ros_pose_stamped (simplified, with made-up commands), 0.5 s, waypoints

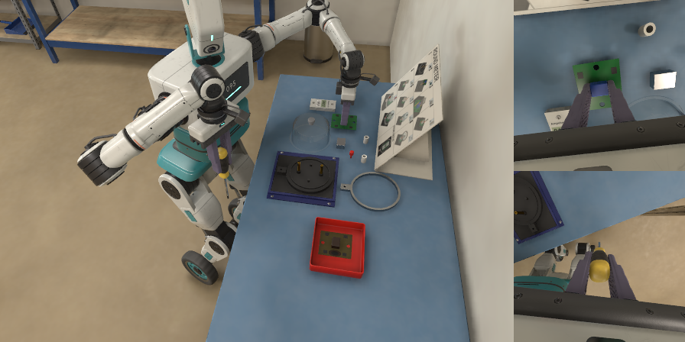R 320 -270 288, 0 1 -100, -11 -99 -1, 29. L 407 344 29, 0 0 -100, 38 -92 0, 32. Base. Camera 829 -788 1057, -40 53 -75, 82 56 -5
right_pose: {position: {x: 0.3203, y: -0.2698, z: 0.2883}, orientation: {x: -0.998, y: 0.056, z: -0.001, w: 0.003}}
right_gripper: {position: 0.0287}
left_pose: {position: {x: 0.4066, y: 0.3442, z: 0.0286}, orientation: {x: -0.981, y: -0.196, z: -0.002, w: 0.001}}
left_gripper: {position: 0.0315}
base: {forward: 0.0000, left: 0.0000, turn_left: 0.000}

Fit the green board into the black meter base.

right_pose: {position: {x: 0.3202, y: -0.2698, z: 0.2886}, orientation: {x: -0.998, y: 0.056, z: -0.001, w: 0.003}}
right_gripper: {position: 0.0000}
left_pose: {position: {x: 0.4068, y: 0.3402, z: 0.0506}, orientation: {x: -0.981, y: -0.196, z: -0.002, w: 0.001}}
left_gripper: {position: 0.0000}
